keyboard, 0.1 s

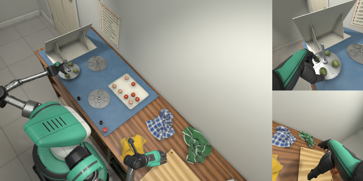R 237 1050 202, 23 97 6, 93 -24 28, 96, tips 15 -12 123, 21 106 124, 4 106 125, -13 107 122, -28 104 102. L -408 1222 875, 34 91 23, 55 0 -83, 33, tips 15 -14 124, 15 -80 125, 7 -43 74, -10 -40 66, -22 -39 59. Base. Camera 1354, 11 85 51, 99 -13 0

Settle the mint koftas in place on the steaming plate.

L> d2 f10 w1 q2 x1
